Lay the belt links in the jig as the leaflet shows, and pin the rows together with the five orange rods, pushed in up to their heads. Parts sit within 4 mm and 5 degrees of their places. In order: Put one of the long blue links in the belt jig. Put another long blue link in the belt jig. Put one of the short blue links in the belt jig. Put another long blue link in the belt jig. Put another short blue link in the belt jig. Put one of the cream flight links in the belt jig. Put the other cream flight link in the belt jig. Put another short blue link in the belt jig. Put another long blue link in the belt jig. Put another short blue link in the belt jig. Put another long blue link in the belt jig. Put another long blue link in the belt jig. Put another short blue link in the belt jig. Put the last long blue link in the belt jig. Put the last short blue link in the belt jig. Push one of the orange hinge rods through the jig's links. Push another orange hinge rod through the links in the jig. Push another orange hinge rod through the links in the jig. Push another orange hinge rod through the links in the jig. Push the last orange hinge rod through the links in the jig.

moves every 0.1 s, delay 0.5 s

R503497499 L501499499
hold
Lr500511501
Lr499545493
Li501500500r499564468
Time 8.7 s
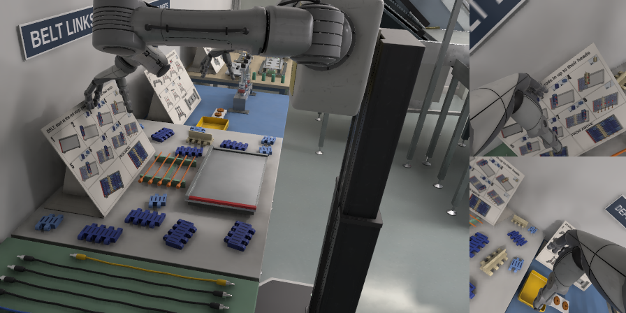C529 R490625638500600500402500518104t509490633i525612635m507613635r489613631e578517655 L410622537500600500598500482104t509510633i525388635m506387635r489387631e446543447

Lr500555443
Lr501526448
Lr501505471
hold
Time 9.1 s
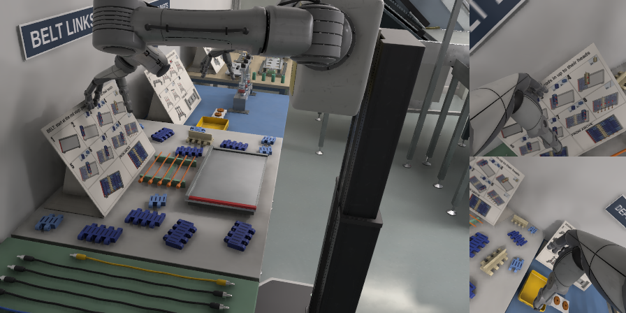C529 R490625638500600500402500518104t509490633i525612635m507613635r489613631e578516655 L410622537500600500598500482104t509510633i525388635m506387635r489393632e446543447

hold
hold
Rr500489501
Rr499455493
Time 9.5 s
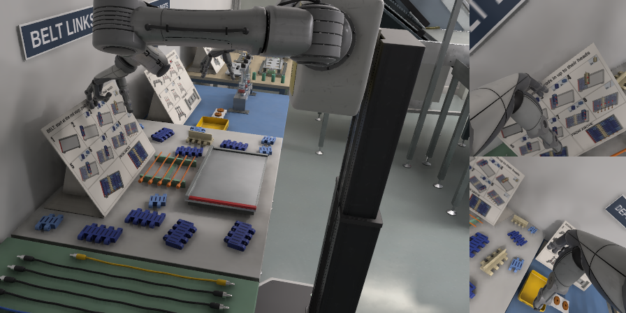C529 R490625638500600500402500518104t509490633i525612635m507613635r489613631e578516655 L410622537500600500598500482104t509510633i526388635m506387635r489457573e446543447

Ri501500500r499436468
Rr500445443
Rr501474448
hold
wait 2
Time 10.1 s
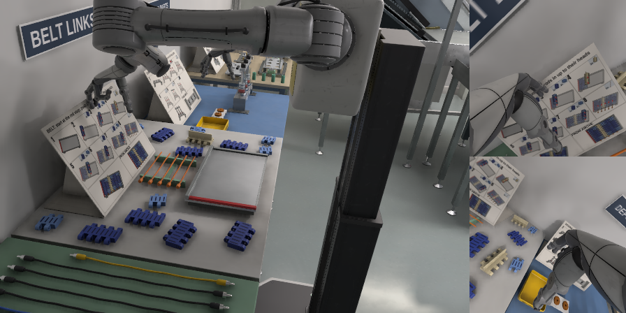C529 R490625638500600500402500518104t509490633i525612635m507613635r488597632e578516655 L410623537500600500598500482104t509510633i526388635m506387635r489457572e446543447

R502495499e499499500 L501496498
R502488499e500492500 L501490498e500492501
R503482499e500485500 L501483498e500485502
R504480499e500483500 L501482499e500484502
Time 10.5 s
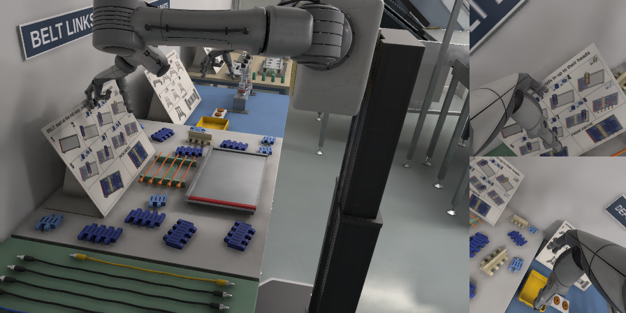C529 R490625638500600500402500518104t509490633i526612635m507613635r489543573e578516655 L410622537500600500598500482104t509510633i526388635m506387635r489457572e446543447

R504485500e500488500 L502487499e500489502
hold
hold
R502498499
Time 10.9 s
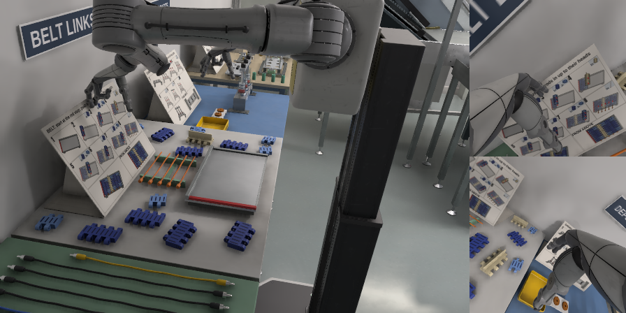C529 R489622638500600500402500518104t509490633i526612635m507613635r489543572e578513655 L410620537500600500598500482104t509510633i526388635m506387635r489457572e446539447

hold
hold
L508500498
L516501498
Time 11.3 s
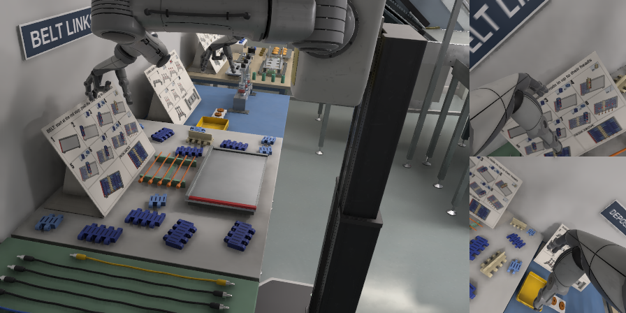C529 R490618638500600500402500518104t509490633i526612635m507613635r489543572e578510655 L410616537500600500598500482104t509510633i526388635m506387635r489457572e446536447

L526504499
L535506500e500505503
L541507500e500506505
L541506500e500507506
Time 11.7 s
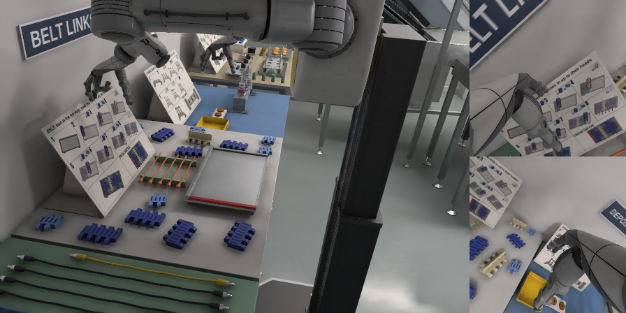C529 R490618638500600500402500518104t509490633i526612635m507613635r489543572e578510655 L410616537500600500598500482104t509510633i526388635m506387635r489457572e446536447

L534505500500500500500e500507506
L525504500e500505506
L514502499
hold
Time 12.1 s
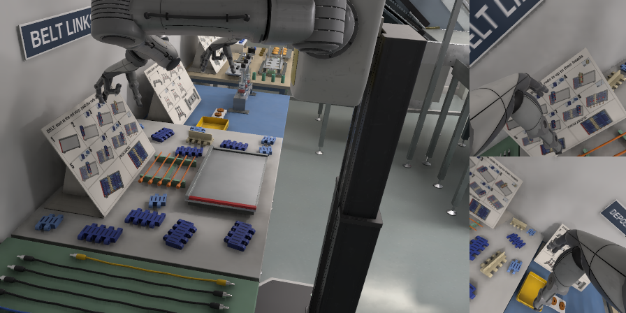C529 R490618638500600500402500518104t509490633i526612635m507613635r489543572e578510655 L420618537500600500598500482104t509510633i526388635m506387635r489457572e446538447

hold
hold
L501499499
hold
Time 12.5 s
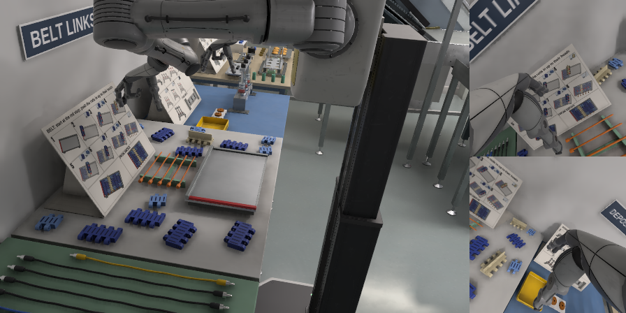C529 R490618638500600500402500518104t509490633i526612635m507613635r489543572e578510655 L435620538499600500598501482104t509510633i526388635m506387635r489457572e446541449

hold
L502499498
hold
hold
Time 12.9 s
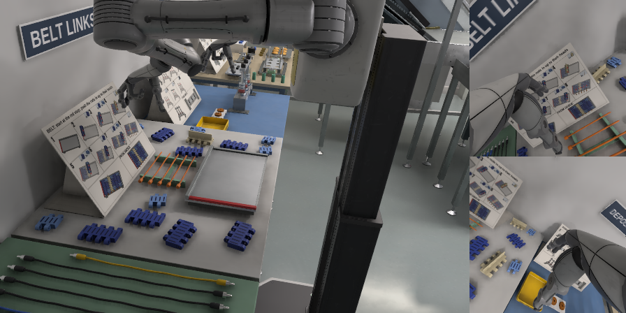C529 R490618638500600500402500518104t509490633i526612635m507613635r489543572e578510655 L435620538500600500598500482104t509510633i526388635m506387635r489457572e446541449

hold
B500498505
B499493518
B497486535
B497480551
B497476561
B497475563
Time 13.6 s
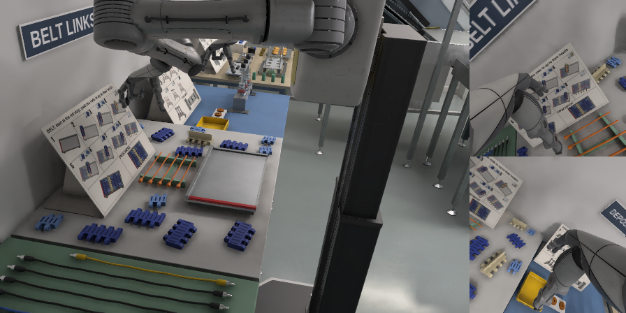C529 R490618638500600500402500518104t509490633i526612635m507613635r489543572e578510655 L435620537500600500598500482104t509510633i526388635m506387635r489457572e446541449

B496476559
B497481548
B498488531
L502498497
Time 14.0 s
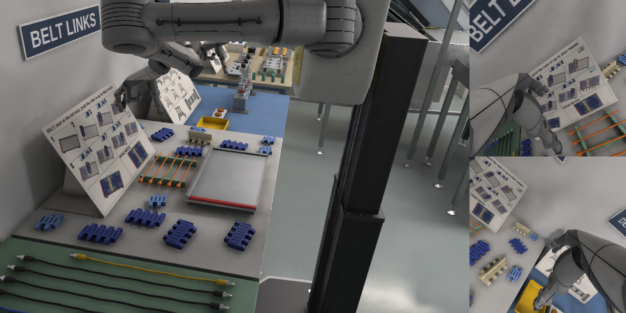C529 R479618634500600500400500509104t509490633i526612635m507613635r489543572e565510659 L434620529500600500600500491104t509510633i526388635m506387635r489457572e453541442

hold
hold
hold
hold
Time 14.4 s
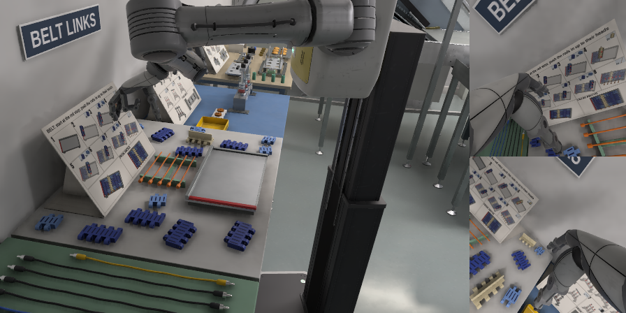C529 R461618626500600500400500492104t509490633i526612635m507613635r489543572e542509665 L435620515500600500600500508104t509510633i526388635m506387635r489457572e468541432

R498502502500500501500e521539515 L500498497
R497508499e527561520 L499498492
R497519495500495499500e515561515 L498502486
R490529492501487500500e499556508 L495511477500501500500
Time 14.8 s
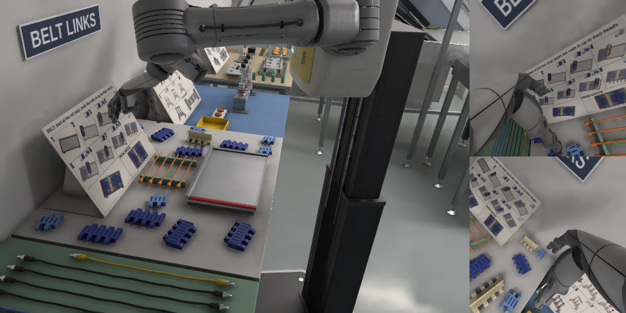C529 R459618624500600500400500490104t509490633i526612635m507613635r489543572e539509665 L435620512500600500599500510104t509510633i526388635m506387635r489457572e470540430

R483537489500480501500 L491523467500503500500
R480540488500474501500 L487533460500505501500
R480540490500470501500 L487538456501507501500e516519469
R482538492499470501500 L488538455501508501500e517517470
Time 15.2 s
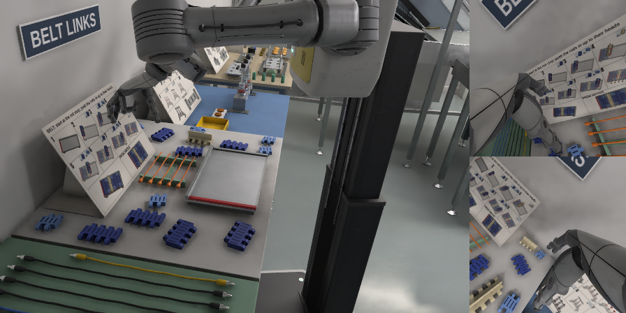C529 R458620625500600500400500490104t509490633i526612635m507613635r489543572e545522670 L434620511500600500600500510104t509510633i526388635m506387635r489457572e470540429

R484535493499473502500e457511489 L489535457500507501500
R486530495500476502500e460509488 L490531462500506501500
R487528496500478501500e461513486 L491528466501506501500
R487529494500479501500e470527486 L491530466501506501500
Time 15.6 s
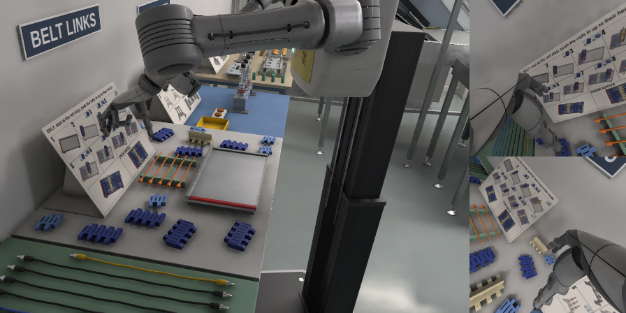C529 R452635621500600500407500464104t509490633i526612635m506613635r489543572e541542671 L430629500499600499600501506104t509510633i526388635m506387635r489457572e474545420

R486533491500478500500 L489535460501507501500
R487536491500480500500 L488539459501507501500
R490530493500488500500 L490539463501506501500
R496521496500496500500 L493535473
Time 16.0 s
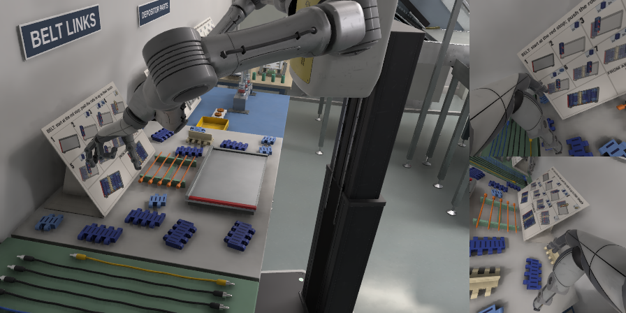C529 R444651619499600499428498431104t509490633i526612635m506613635r489543572e525547667 L425644482499600499600501495104t509510633i526388635m506387635r489457572e481551408

R499508499 L497527485500501501500e505522504
L500518494e502516506
L501508498e501509504
Le500505502
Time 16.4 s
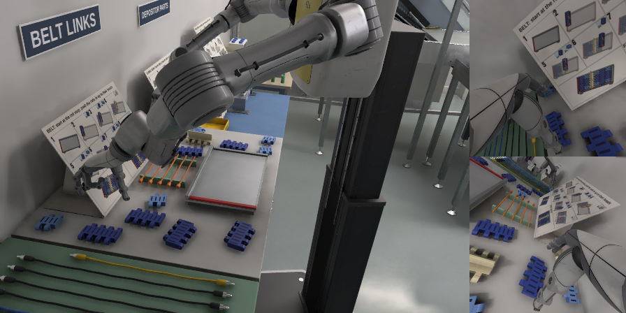C529 R438665616499600497452497412104t509490633i526612635m506613635r489543572e514562661 L420658467498600500599502485104t509510633i526388635m506387635r489457572e487559401

R501499499
R501499499 L501500499
hold
hold
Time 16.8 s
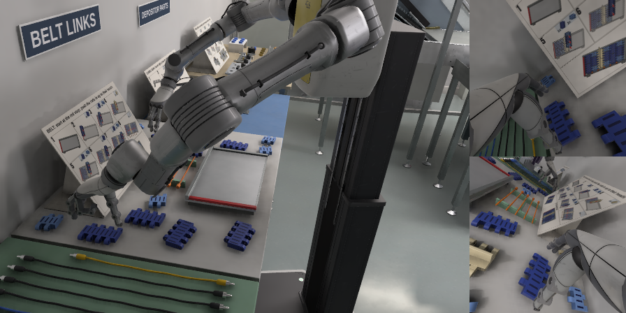C529 R436671615499600497455497411104t509490633i526612635m506613635r489543572e513568658 L418671459498600500598502482104t509510633i526388635m506387635r489457572e491568401

hold
hold
hold
R502498498
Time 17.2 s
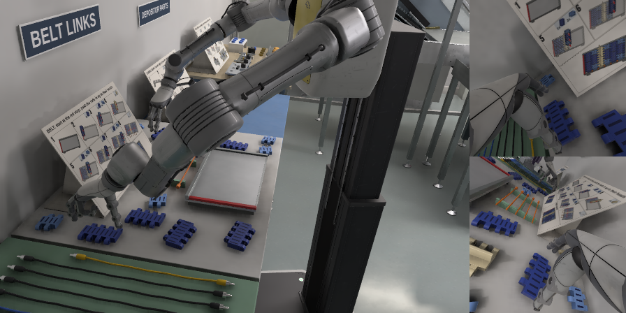C529 R436671615499600497455497411104t509490633i526612635m506613635r489543572e513568658 L417672459498600500598502482104t509510633i526388635m506387635r489457572e491569401

hold
hold
R501498499
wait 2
R500504500
R499511500
